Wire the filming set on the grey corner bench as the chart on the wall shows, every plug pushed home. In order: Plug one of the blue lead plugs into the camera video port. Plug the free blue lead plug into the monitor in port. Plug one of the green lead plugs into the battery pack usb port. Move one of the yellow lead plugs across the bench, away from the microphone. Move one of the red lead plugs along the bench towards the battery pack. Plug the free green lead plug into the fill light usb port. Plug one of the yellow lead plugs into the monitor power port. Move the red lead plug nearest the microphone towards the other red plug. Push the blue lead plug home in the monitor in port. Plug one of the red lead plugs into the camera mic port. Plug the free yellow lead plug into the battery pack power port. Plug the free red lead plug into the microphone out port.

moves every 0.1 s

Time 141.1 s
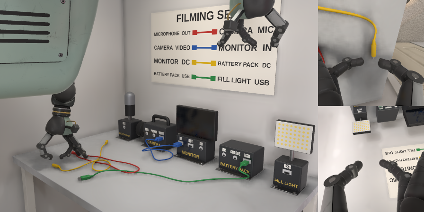C511 R560494428545573551428495570034t500473645i523600632m500525647r477603629e557418326 L411590488487597480434476428026t500523629i523397629m500479631r477397629e373470475

L483499500
L483498499
L489490500r500501501
L498482503
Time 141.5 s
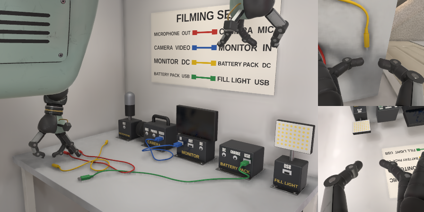C511 R560494428545573551428495570034t500473645i523600632m500525647r477603629e557419326 L405588489487597480434476428026t500523629i523397629m500479631r477397629e369469472

L506482510502500499500
L512488518504499498500
L515496527506498497500
L518503534507497496500
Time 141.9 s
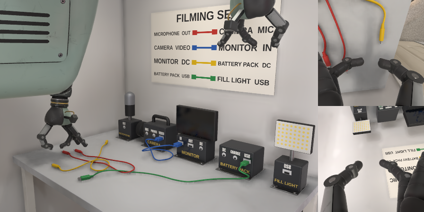C511 R560494427545573551428495570034t500473645i523600632m500525647r477603629e557419326 L410584498491599486435484426026t500523629i523397629m500479631r477398629e369468472

L520506536507497496500
L520506536508497496500
L520506536509497495500
L519506535508497495500e518502509
